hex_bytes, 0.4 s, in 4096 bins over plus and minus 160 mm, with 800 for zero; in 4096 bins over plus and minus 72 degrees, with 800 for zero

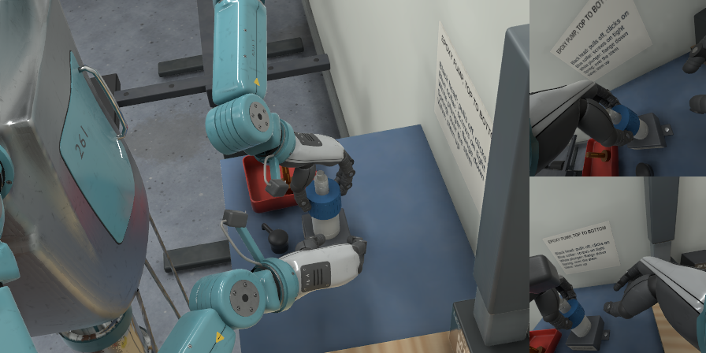R -3 783 616, 12 57 81, 99 0 -15, 16, tips 16 25 125, 15 68 125, 6 44 74. L -15 822 738, 1 100 -1, -86 0 -51, 45, tips 14 -16 124, 21 -76 125, 4 -76 125. Camera 955, -9 72 69, 99 13 0

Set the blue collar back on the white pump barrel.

8008007FF800800800D4780080080080080080080080080080080280B7EE803CB5B0280C80F8027FE7F1800800800800
